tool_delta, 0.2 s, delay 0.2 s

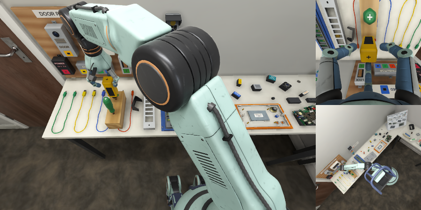R -217 460 403, 0 100 0, -88 0 48, 62, tips 0 -39 147, 34 20 147, -34 19 147. Base. Camera 682, 0 85 52, 100 0 0

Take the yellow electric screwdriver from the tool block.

R499501549500500500501t500500500i500500500m500500500
